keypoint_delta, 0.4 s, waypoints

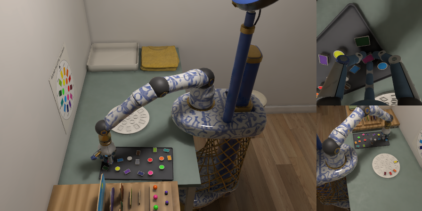R -263 1240 936, 0 100 -1, -41 1 91, 20, tips 0 -17 147, 15 9 147, -16 11 147. Base. Camera 1262, 0 67 74, 100 0 0

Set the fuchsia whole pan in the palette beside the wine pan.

R512468531494501514504500485t500506497i495497497m507494496 B500500500
